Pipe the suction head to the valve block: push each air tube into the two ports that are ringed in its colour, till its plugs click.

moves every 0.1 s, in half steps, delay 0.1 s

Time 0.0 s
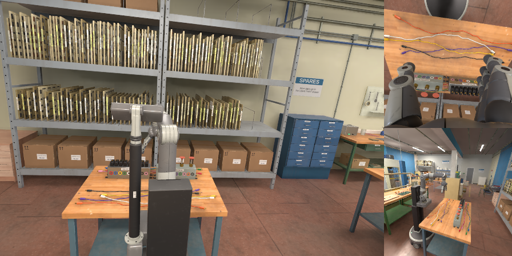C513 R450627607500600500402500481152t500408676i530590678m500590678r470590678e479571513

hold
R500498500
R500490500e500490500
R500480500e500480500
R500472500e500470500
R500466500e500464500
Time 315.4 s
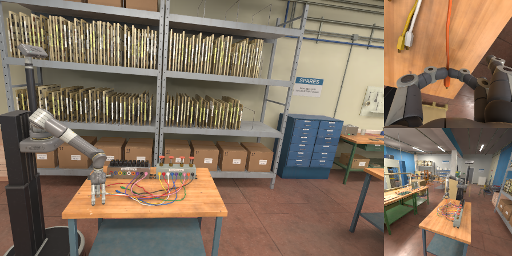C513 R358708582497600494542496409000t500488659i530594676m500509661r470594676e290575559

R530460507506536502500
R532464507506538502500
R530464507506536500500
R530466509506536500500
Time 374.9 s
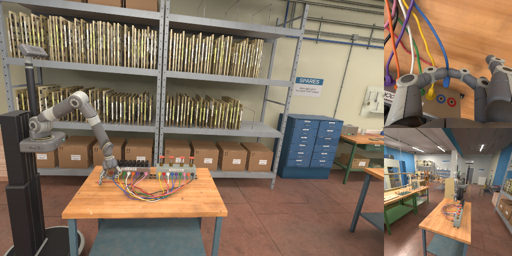C513 R361709644515599505405516472000t500487659i530595676m500509662r470595676e316552618

R491512546498510498500e506500572
R495508524e503502542
R498502508e502500514
R500498500e500498502
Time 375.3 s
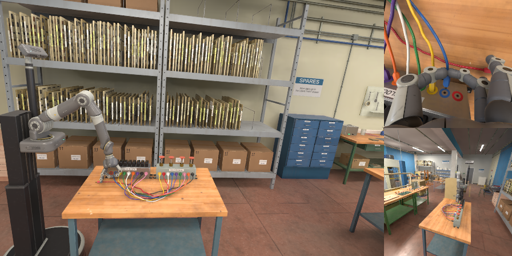C513 R359712654517598503403517481000t500487659i530595676m500509662r470595676e317552633

hold
hold
R500500504504502500500
R500500508506504500500
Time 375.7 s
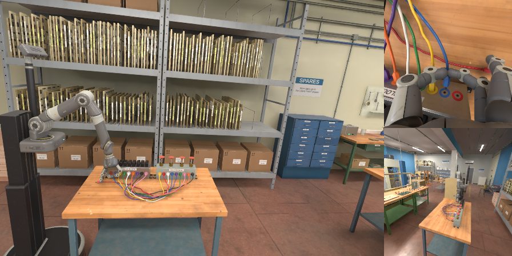C513 R359712654517598503403517480000t500487659i530595676m500509662r470595676e317551633

R500502508506504502500
R498502510506504502500
R498500508504502500500
R498498510
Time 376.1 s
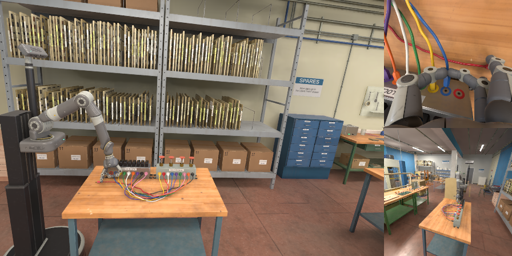C513 R359712656516598507403517484000t500487659i530595676m500509662r470595676e318553630

R498500510
R498500510
R500500508
R500498510
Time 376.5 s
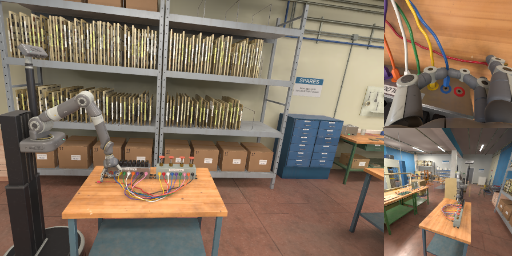C513 R359712658517598507403518484000t500487659i530595676m500509662r470595676e318552632

hold
hold
R498500506
hold
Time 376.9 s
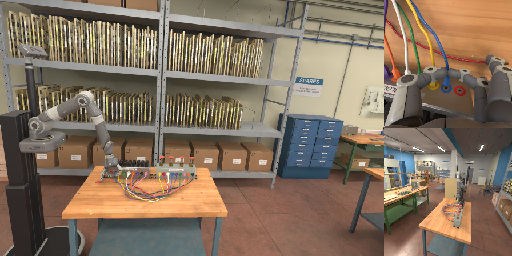C513 R359712659517598507403518484000t500487659i530595676m500509662r470595676e318552632

hold
hold
hold
R498496498
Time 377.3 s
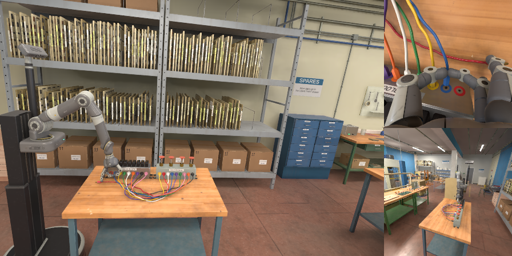C513 R359712659517598507403517484000t500487659i530595676m500509662r470595676e317552632

R498494488
R498494490
hold
R500500502
